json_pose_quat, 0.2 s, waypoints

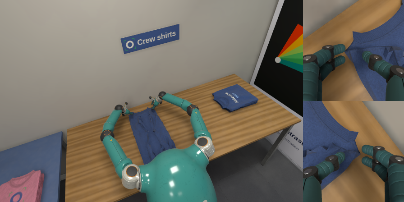R 777 -124 57, 48 31 -82, 78 -59 23, 28, tips 0 -23 146, 12 22 147, -12 22 147. L 784 115 59, 48 -31 -82, -63 -77 -8, 28, tips 0 24 145, 12 -22 146, -12 -22 146. Base. Camera -365 168 1185, 72 -18 -67, -34 -93 -11
{"right": {"position": [0.777, -0.124, 0.057], "rotation": [0.024, -0.839, -0.455, -0.297], "gripper": 0.028, "thumb": [0.000, -0.023, 0.146], "index": [0.012, 0.022, 0.147], "middle": [-0.012, 0.022, 0.147]}, "left": {"position": [0.784, 0.115, 0.059], "rotation": [0.064, 0.895, -0.332, 0.290], "gripper": 0.028, "thumb": [0.000, 0.024, 0.145], "index": [0.012, -0.022, 0.146], "middle": [-0.012, -0.022, 0.146]}, "base": [0.000, 0.000, 0.000]}

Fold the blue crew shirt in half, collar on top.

{"right": {"position": [0.778, -0.125, 0.055], "rotation": [0.061, -0.896, -0.329, -0.293]}, "left": {"position": [0.785, 0.114, 0.058], "rotation": [0.065, 0.895, -0.333, 0.288], "thumb": [0.000, 0.023, 0.145]}}
